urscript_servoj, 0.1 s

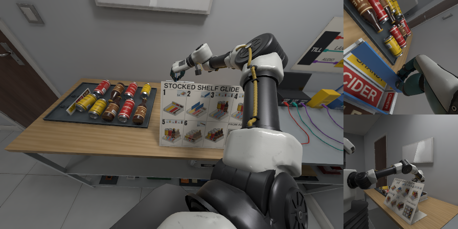R joints -44 123 62 15 44 61, 583 -530 131, 31 -18 -93, 64 76 7, 0, tips 14 39 124, 23 53 126, 6 53 125, -10 43 56, -22 42 51. Torso joints 278. Base. Head -40 43. Camera 99 -59 516, 50 -47 -73, -64 -77 6
servoj([-0.7596, 2.1459, 1.0848, 0.2671, 0.7696, 1.0668])
rq_move(255)
set_thumb([0.014, 0.039, 0.124])
set_index([0.023, 0.053, 0.126])
set_middle([0.006, 0.053, 0.125])
set_ring([-0.010, 0.043, 0.056])
set_little([-0.022, 0.042, 0.051])
set_torso([0.278])
set_base([0.000, 0.000, 0.0000])
set_head([-0.6982, 0.7491])

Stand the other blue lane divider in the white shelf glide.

servoj([-0.7701, 2.1455, 1.0897, 0.2819, 0.7602, 1.0506])
set_thumb([0.015, 0.052, 0.119])
set_index([0.022, 0.046, 0.123])
set_middle([0.006, 0.047, 0.122])
set_ring([-0.010, 0.043, 0.055])
set_little([-0.021, 0.042, 0.051])
set_base([0.000, 0.000, -0.0001])
set_head([-0.6958, 0.7493])
